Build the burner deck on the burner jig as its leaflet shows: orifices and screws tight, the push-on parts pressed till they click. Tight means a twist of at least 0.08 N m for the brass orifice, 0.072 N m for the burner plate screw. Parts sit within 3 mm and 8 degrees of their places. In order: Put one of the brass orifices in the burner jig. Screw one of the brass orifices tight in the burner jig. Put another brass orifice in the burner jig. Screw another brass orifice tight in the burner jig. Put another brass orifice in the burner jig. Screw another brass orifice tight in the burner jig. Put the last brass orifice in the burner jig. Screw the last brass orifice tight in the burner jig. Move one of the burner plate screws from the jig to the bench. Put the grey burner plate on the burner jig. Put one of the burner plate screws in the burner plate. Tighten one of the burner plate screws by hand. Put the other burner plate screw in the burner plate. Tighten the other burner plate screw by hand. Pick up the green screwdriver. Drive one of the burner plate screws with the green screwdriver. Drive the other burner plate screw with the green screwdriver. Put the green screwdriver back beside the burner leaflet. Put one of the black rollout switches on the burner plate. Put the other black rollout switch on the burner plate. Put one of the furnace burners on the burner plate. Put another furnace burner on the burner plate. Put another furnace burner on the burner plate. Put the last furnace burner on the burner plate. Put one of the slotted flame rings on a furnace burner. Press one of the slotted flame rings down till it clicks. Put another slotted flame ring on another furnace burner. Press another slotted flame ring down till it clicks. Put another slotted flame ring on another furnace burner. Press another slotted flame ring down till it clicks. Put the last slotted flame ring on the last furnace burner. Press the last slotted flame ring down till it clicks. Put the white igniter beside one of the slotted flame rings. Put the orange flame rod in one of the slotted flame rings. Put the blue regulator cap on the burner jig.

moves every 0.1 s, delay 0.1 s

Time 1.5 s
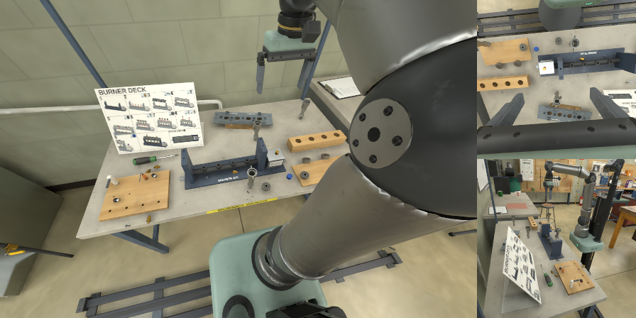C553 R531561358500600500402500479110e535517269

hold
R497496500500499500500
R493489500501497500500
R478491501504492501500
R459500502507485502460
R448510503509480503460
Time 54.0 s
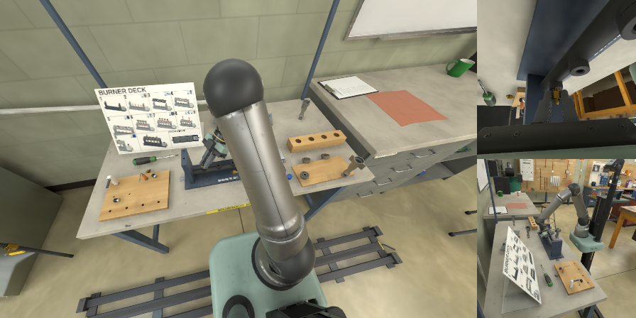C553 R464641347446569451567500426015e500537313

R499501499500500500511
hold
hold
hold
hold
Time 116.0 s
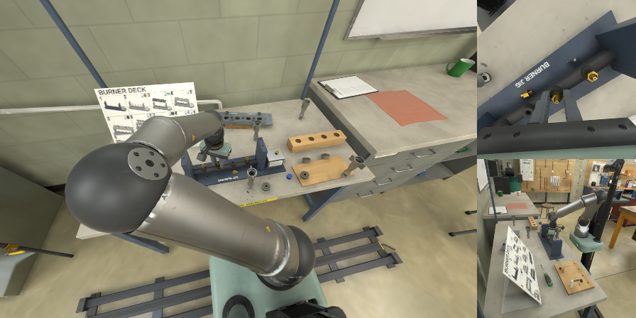C553 R480643351500600500402500521022e470541272

R501499500500448500500
R500500500500448500500e524484509
R500500501500448500500
R500500500500448500500e522488509
R500499500500448500500
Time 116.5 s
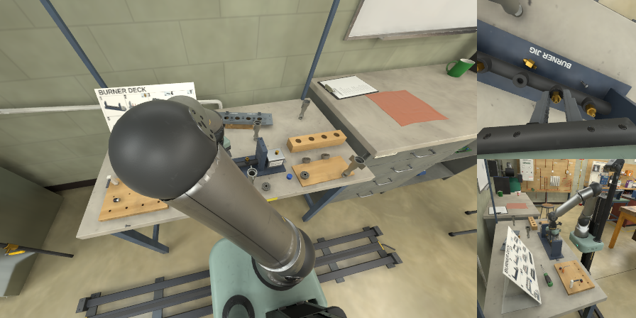C553 R480643351500600500431500428022e484532278

R500500500500448500500
R500500500500448500500e517492508
R500500500500448500500
R499500500500448500500
R500499500500448500500e514495506
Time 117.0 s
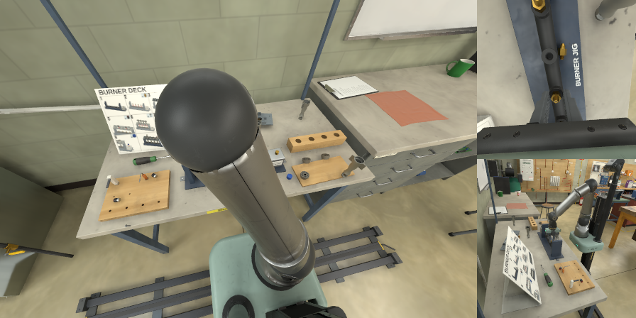C553 R480643351500600500524500403022e495527283

R500499499500448500500
R500500500500448500500
R501500501500448500500e511498506
R500500500500449500500
R499500499500455500500
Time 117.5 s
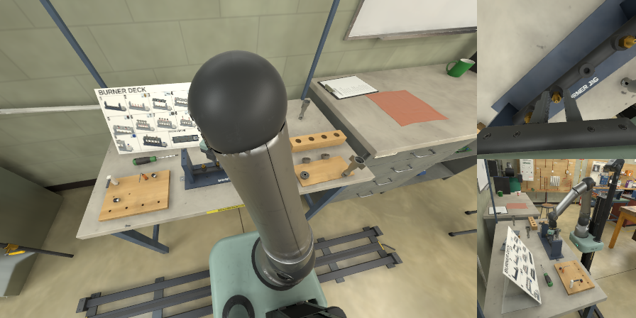C553 R480643351500600500595500469022e502525286

R500500500500464501500
R500500500500480501500
R500500500500494500500
hold
hold
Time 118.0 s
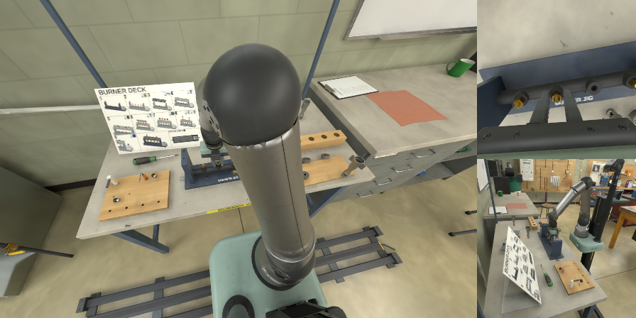C553 R480643351500600500599500513022e506524288

R500500500500500500478
hold
hold
hold
R499500500500503500500
R499500500500515500500e494501497
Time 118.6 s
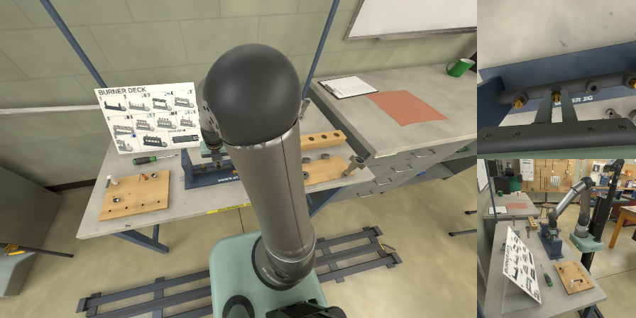C553 R480643351500600500599500513013e506524288

R499500500500529500500
R500500500500542500500
R500500500500550500500e489503495
R500500500500552500500
R500500500500552500500
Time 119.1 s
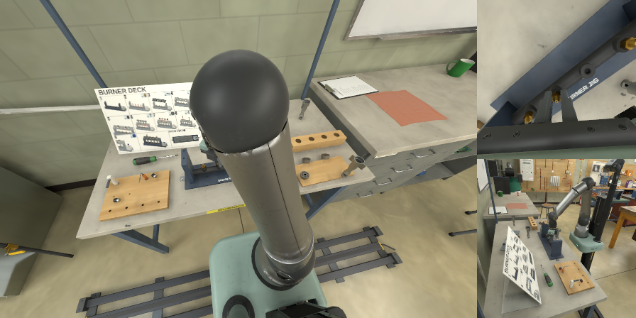C553 R480643351500600500588500453013e502525286

R500500500500552500500e486504493
R500500500500553500500
R500500500500553500500
R500500500500552500500e483506492
R500500500500552500500
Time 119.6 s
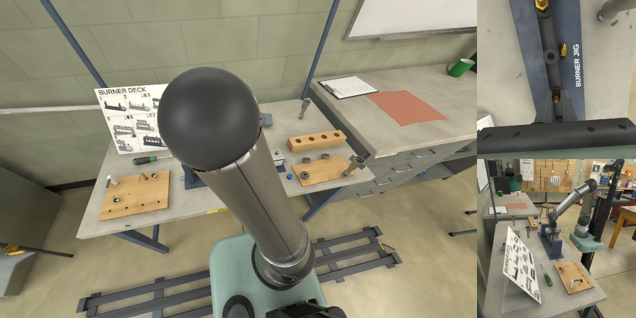C553 R480643351500600500507500400013e495527282

R500500500500552500500e480509490
R500500499500552500500
R500500499500552500500e477512490
R500500499500552500500
R500500499500552500500e475516490
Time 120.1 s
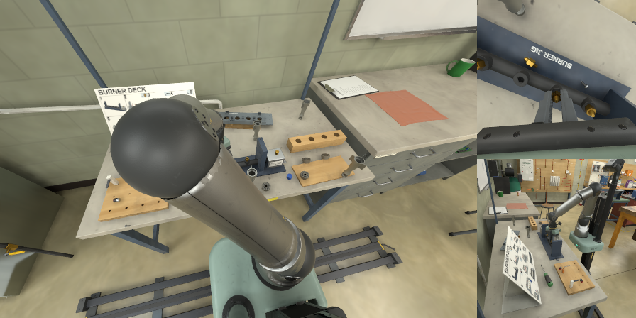C553 R480643351500600500419500441013e483532277

R500500499500552500500
R500500499500552500500
R500500499500552500500e475521491
R500500499500551500500
R499500499500545500500
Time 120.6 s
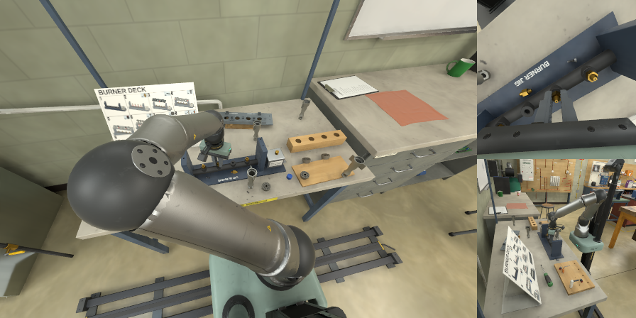C553 R480643351500600500407500537013e470542271

R499500499500536500500e483517495
R499500499500521500500
hold
hold
R499500499500499500510
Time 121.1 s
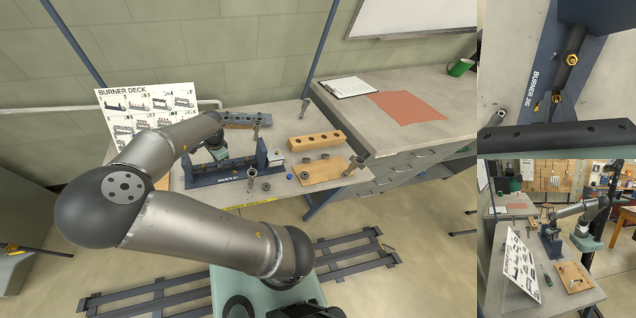C553 R480643351500600500440500580013e462549269

R499500499500499500509
hold
hold
R501500500499498500500
R501500500499486500500
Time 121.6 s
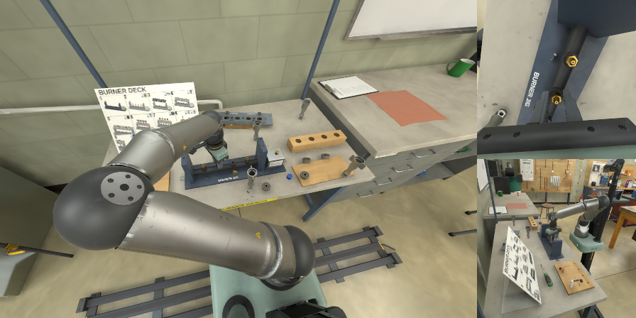C553 R480643351500600500439500580022e462549269

R500500501500473500500
R500500500500462500500e516484504
R500500500500455500500
R500500500500452500500e522481507
R500499500500451500500
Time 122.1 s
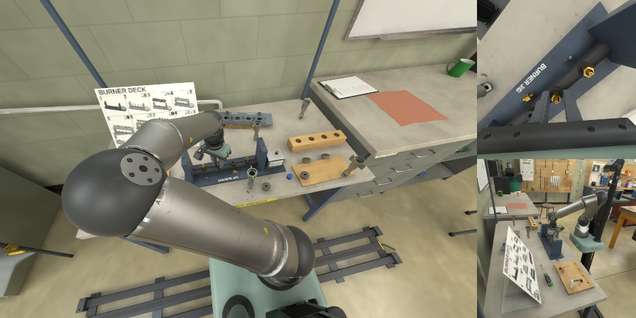C553 R480643351500600500406500535022e470542272

R500500500500451500500e523483508
R500500500500451500500
R500500500500451500500e522486509
R500499500500451500500
R500500500500452500500e520489509
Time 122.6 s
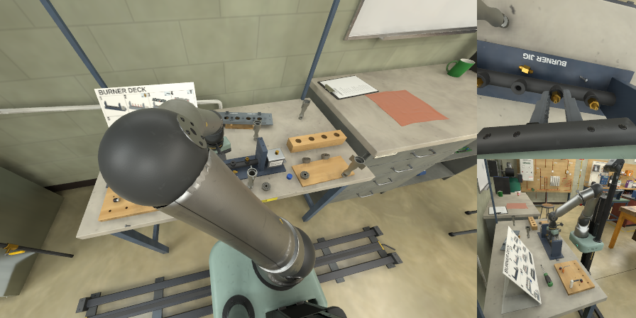C553 R480643351500600500417500444022e483533277

R500500500500452500500
R500500500500451500500e518492508
R500500500500451500500
R500500500500451500500
R500499501500453500500e513495507
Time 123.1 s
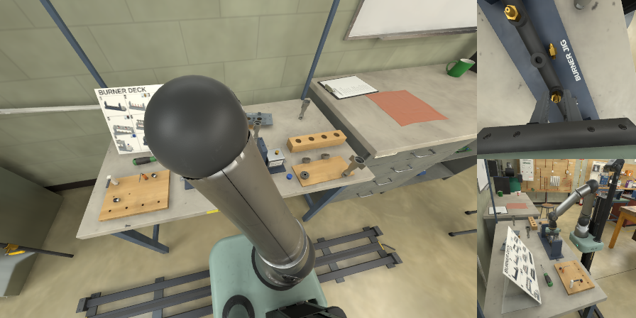C553 R480643351500600500497500400022e493528282

R500500500500459500500
R500500499500467500500
R501500500500482500500
R500500500500495500500
hold
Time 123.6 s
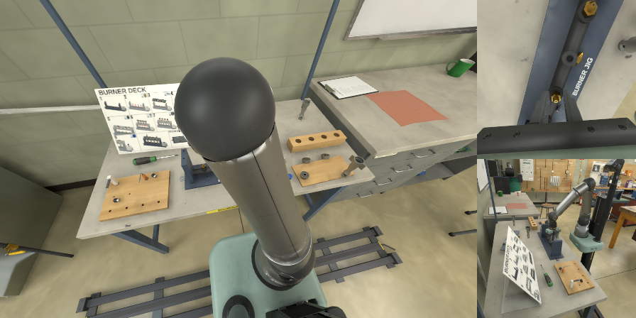C553 R480643351500600500560500420022e499526285

R500500500500500500478
hold
hold
hold
R500500500500503500500
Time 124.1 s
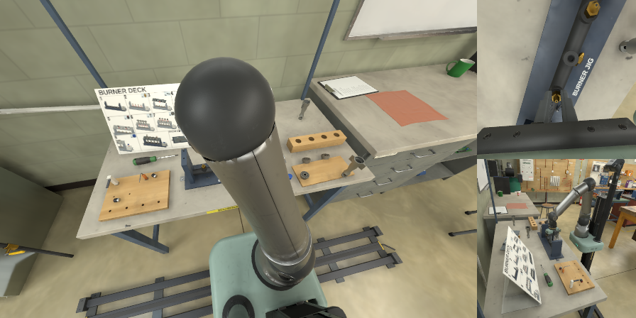C553 R480643351500600500561500421013e499526285

R500500500500514500500
R500500500500527500500e491503495
R500500500500539500500
R500500500500546500500
R500500500500548500500e484506492
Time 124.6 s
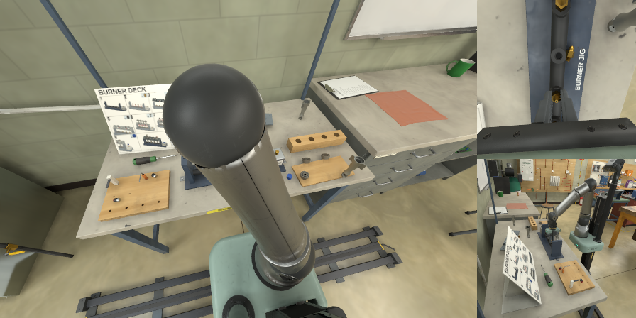C553 R480643351500600500526500403013e496527283

R500500500500549500500
R500500500500549500500e481508491
R500500499500549500500
R500500499500549500500
R500500499500549500500e477513490
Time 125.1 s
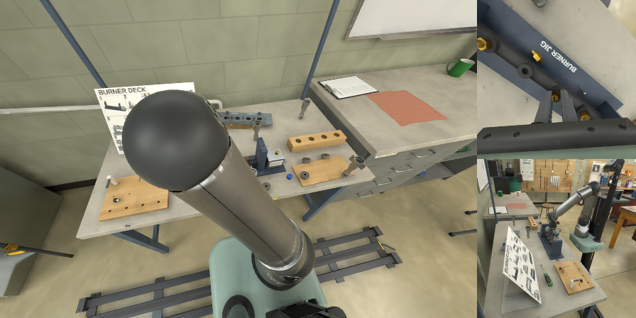C553 R480643351500600500437500422013e487531278

R500500499500549500500
R500500499500549500500
R500500499500549500500e475518491
R500500499500548500500
R500500499500542500500
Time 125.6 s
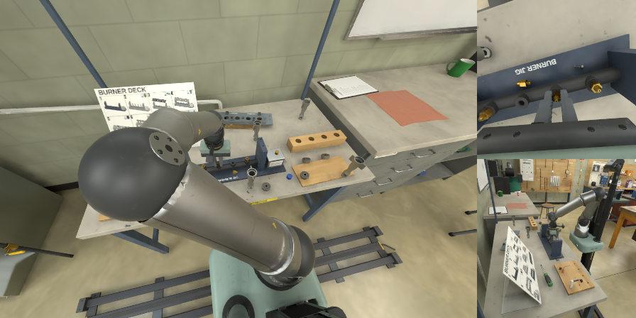C553 R480643351500600500400500506013e474539273

R499499499499533500500e484515495
R499499499499519500500
R499500500500507500500
hold
hold
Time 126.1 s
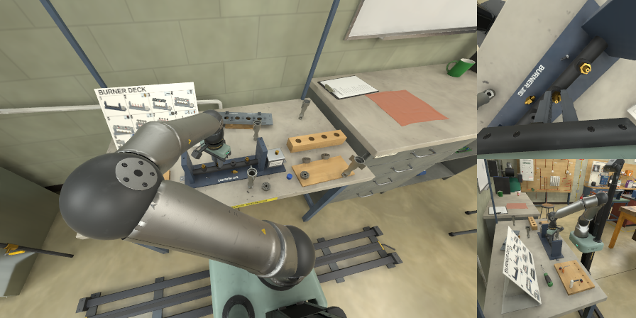C553 R480643351500600500415500553014e467545271

R500500500500500500510
R500500500500500500508
hold
hold
R500500500
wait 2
R500493500
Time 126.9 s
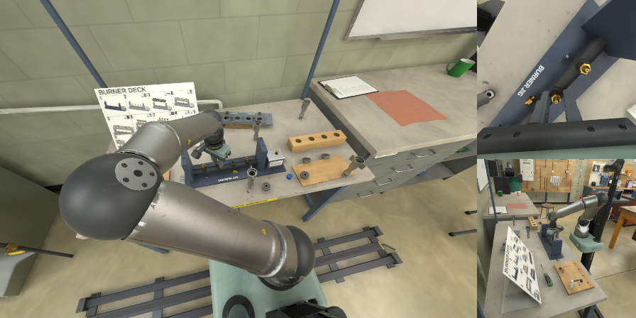C553 R480643351500600500415500553022e467545271

R501485500
R505480498500495500500
R509480496500489500500
R515488493500482500500
R521499491500476500520e522482499
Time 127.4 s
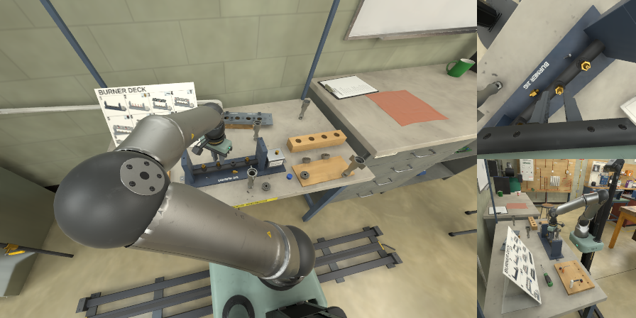C553 R482635350500600500411500546022e472540268

R523507491500473500500e522483503
R523511491500472500500e523484506
R521515492500474500500
R519517494500477500500
R513516497500484499500
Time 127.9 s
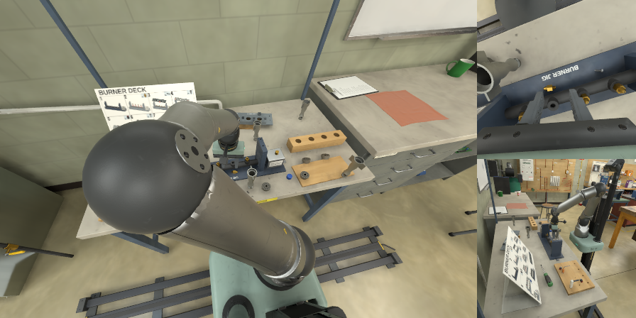C553 R494639345500600500400500498042e485531270

R507513500500491499500
R502508501500496500500
hold
hold
hold
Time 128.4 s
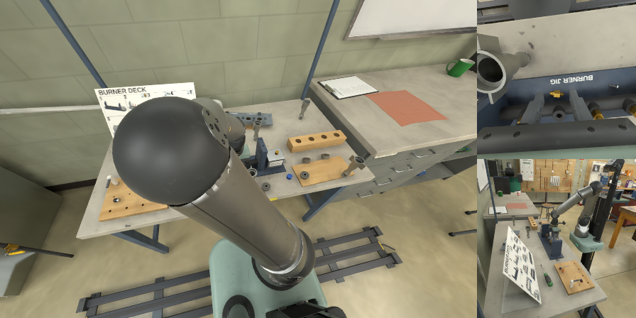C553 R498645345500600500402500481042e488530275

R500506501
R500512503
R500519506
R500523507500501500500
R499519506
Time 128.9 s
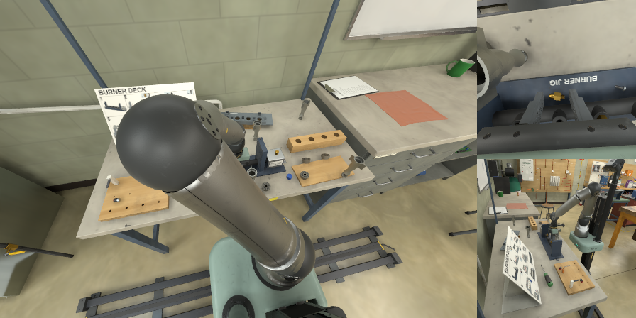C553 R498651347500600500402500481042e485532280

R499511503500500500500
R500505501
hold
hold
R499500500500500500460
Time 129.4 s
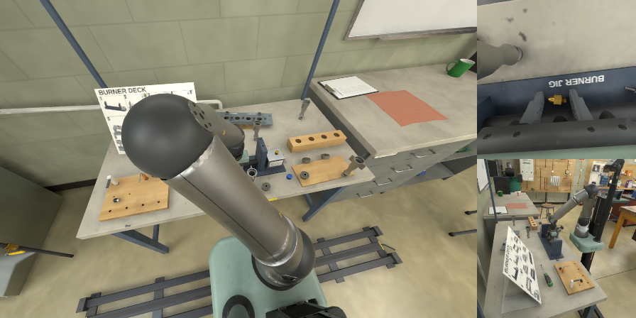C553 R498656348500600500402500482042e482535285

R499500500500500500460
R500500500500500500471e497502499
hold
hold
hold
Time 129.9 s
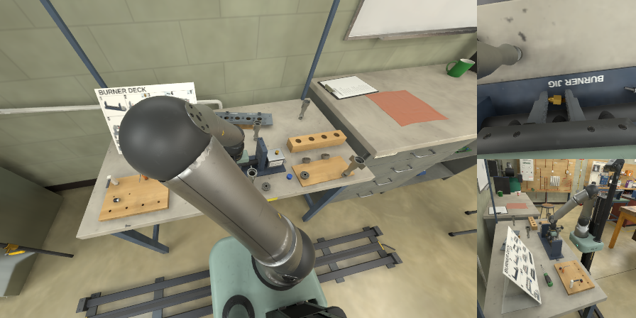C553 R498656348500600500402500482028e481535284

R500493498
R500483496
R499472496
R495464501e511490476
R484462511
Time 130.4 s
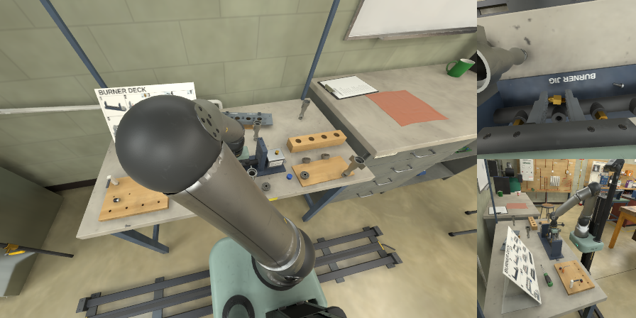C553 R497647347500600500402500482028e485531279

R472466523
R465478532
R461491536e473520520
R460506537e470526526
R463518535e472529529
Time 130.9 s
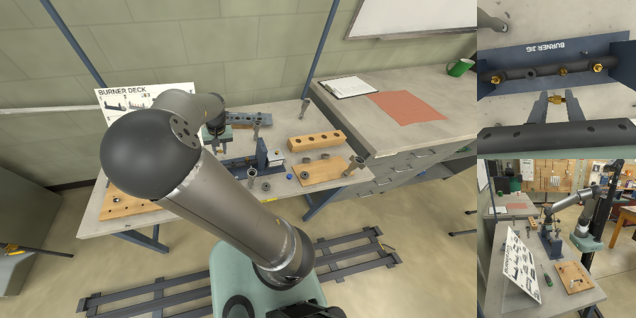C553 R480634362501600499402501482028e479535279

R471531529e476529528
R479541520e480528525
R488540511e485522518
R496534504e490515512
R500524500
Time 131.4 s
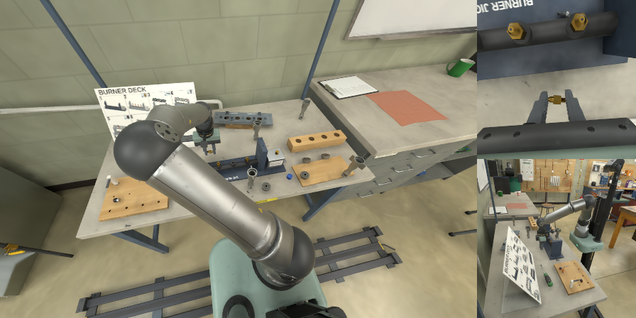C553 R468652373500600499402500482028e466551293

R501514500
R500506499
R500502500
hold
hold
R500500500500500500513
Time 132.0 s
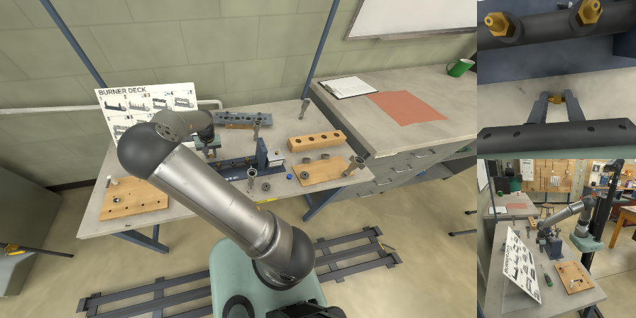C553 R468658373500600500402500482028e465554295

hold
hold
hold
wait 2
R500492500
R500484500501499500500
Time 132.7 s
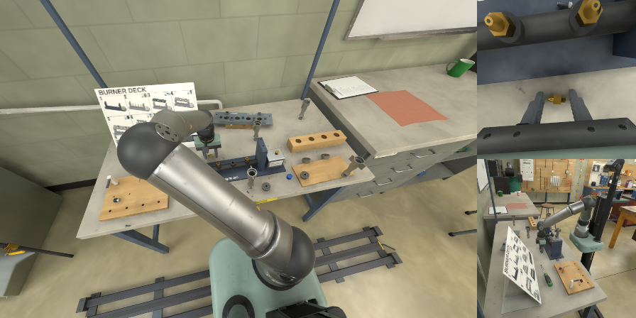C553 R468658373500600500402500482041e465554295

R501481501504492501500
R501483503508484502500
R501485504511479504500e518478488
R500488504513476505486
R500490504513475507500
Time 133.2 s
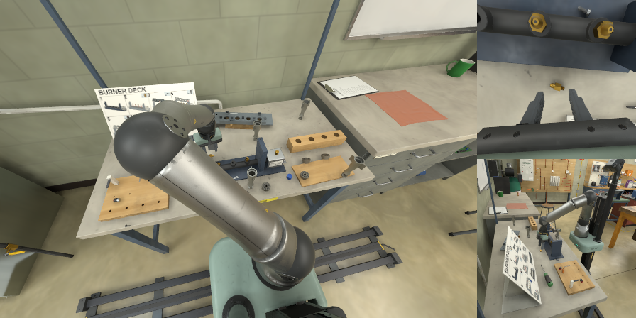C553 R468648374494599513410500457041e471545290

R500491503512475508500
R500491503511475509500
R499491502510474510500e540481512
R499491501509474511500
R498492500508474512500
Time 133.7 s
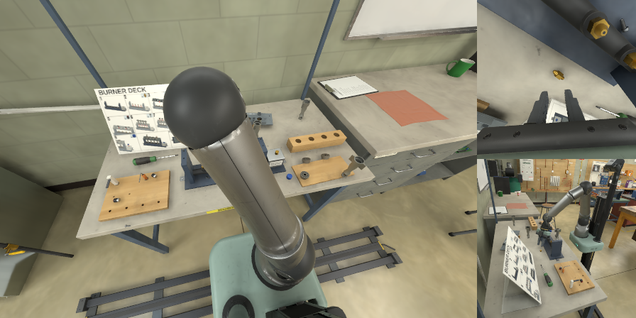C553 R468643376467591524441500420027e492531293

R499492500506474513500
R499493499505474513500
R499493498504474514500e508507523
R499494498503474514500
R499495498501476514500
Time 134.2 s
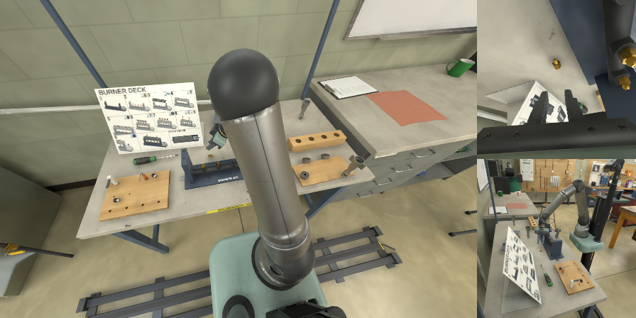C553 R467639375437577509486500401027e504530304

R500497497500478513500
R501500497499483509500
R501502498499490506500
R500501499500495503500
R500500500
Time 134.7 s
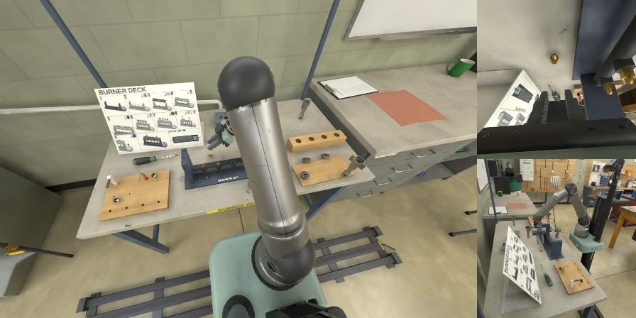C553 R467638374425564487518500402027e505537317

hold
hold
R500506500499502500500
R500513500499505500500
R500521500500508500500
R500527500500510500500e493508507
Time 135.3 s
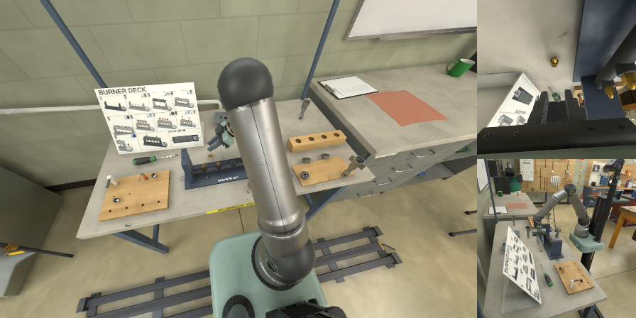C553 R467641374424564488515499401027e505538318

R500529500500509500500e492510509
R500527499500507500500e494510510
R501519500500504500500e496508508
R500511500
R500505500
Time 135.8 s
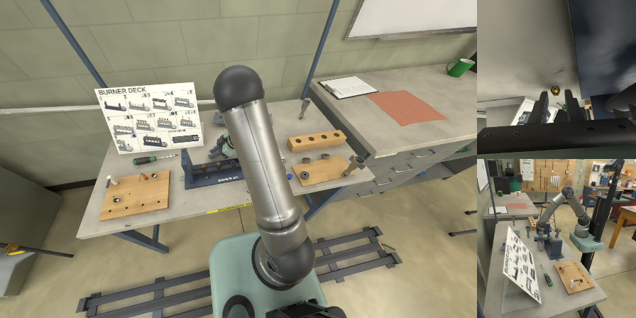C553 R467655374423564499501499400027e502544323

hold
hold
R500501500500500500473
hold
hold
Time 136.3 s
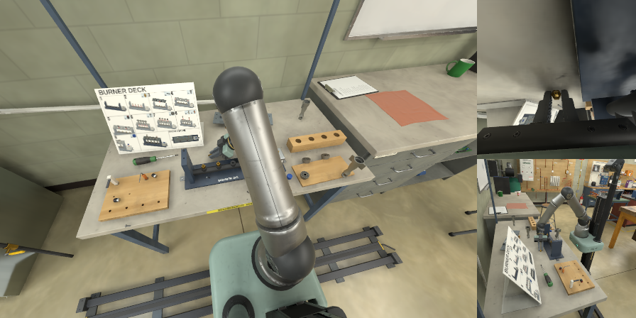C553 R467656374423564499501500400015e502544324

R500501499
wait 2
R495493501
R490484502500500499500
R489471502500500495500
R493462499500499491500
